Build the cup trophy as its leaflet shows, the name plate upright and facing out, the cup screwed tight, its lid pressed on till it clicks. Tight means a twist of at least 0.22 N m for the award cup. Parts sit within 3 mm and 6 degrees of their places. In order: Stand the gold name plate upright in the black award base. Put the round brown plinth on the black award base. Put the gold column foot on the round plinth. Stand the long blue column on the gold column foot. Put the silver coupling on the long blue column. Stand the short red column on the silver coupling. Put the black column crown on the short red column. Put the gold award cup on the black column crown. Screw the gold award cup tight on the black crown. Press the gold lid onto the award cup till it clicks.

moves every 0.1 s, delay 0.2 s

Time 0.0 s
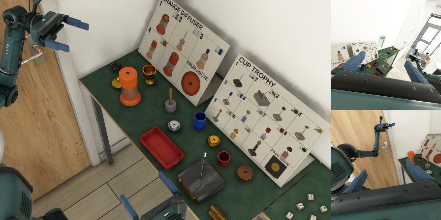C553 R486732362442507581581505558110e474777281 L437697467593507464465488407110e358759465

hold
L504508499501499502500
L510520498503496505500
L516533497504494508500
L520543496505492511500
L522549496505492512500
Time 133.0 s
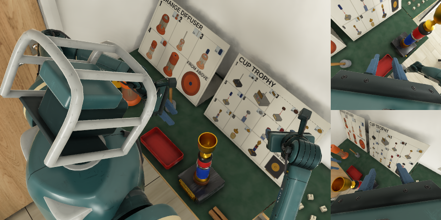C553 R585730402503568573600500495058e557737308 L509764439553584487476500403036e410713474

Le499521491
Le498523490
Le498524488
Le499527486
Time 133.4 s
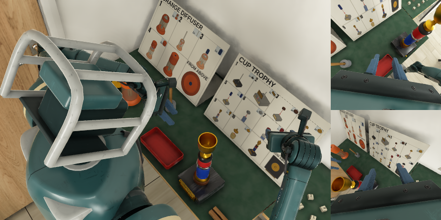C553 R585730402503568573600500495058e557737308 L510764439553584487476500403036e409722470

Le500529484
Le501525485
hold
hold
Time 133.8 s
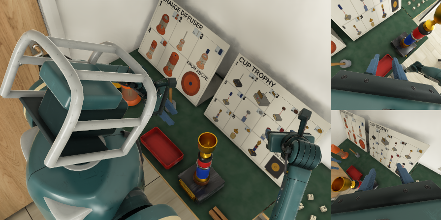C553 R585730402503568573600500495058e557737308 L509764439553584486476499403036e409733464

hold
L492504510500498499500
L483509522500496499500
L474514532499493498500e461466500
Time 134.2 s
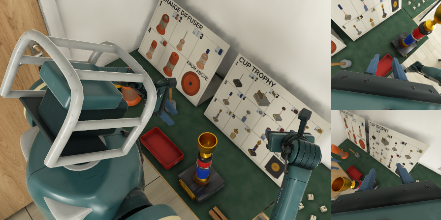C553 R585730402503568573600500495058e557737308 L509764440553584487476500403036e407732464

L470515536499492497500e460448503
L473513531500493498500e472447505
L478509525500495498500e480467498
L480508521500495498500e479495486
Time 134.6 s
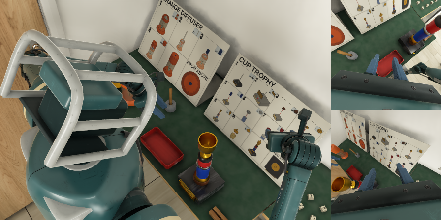C553 R584729402503568573600500495058e557737308 L498770454557582492486499401036e392713465

L475509522500494498500e474514473
L466509528500491498500
L458508531500489498500e466523452
L453506531501488498500e469530442
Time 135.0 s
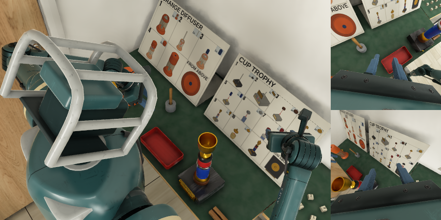C553 R585730402503568573600500495058e557737308 L490773462560580496493499400036e384714459

L452503528501487498500e478536437
L450502526501486497500e488537436
L452503526501486497500e496530446
L455506528500486497500e498517461
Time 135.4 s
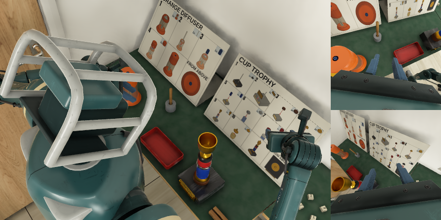C553 R585730402503568573600500495058e557737308 L468775477563578509514500401036e370729429

L461509532500486497500
L470513535501486497500
L479517538502486497500
L488522541502487498500
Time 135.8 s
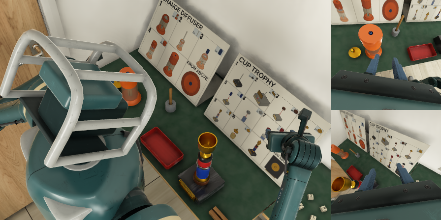C553 R585729402503568573600500495058e557737308 L451778488563575520531499405036e369734418

L495526543501487498500
L501529546501487498500e519514524
L503528542502489498500e519511524
L504522535502491498500
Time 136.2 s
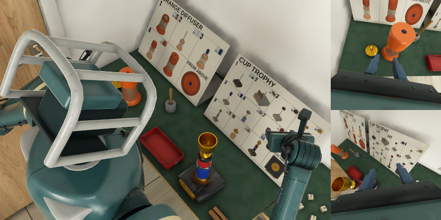C553 R585730402503568573600500495058e557737308 L444788507560572536552499414036e376741424

L503515524501493499500
L502507511
hold
hold
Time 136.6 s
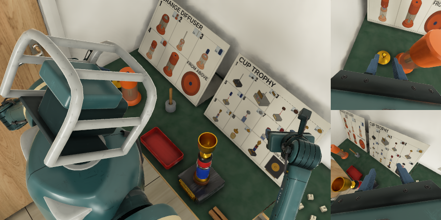C553 R585730402503568573600500495058e557737308 L446797520557570544561500421036e382744430

L504507502
L509515506
L511518508
L512518508
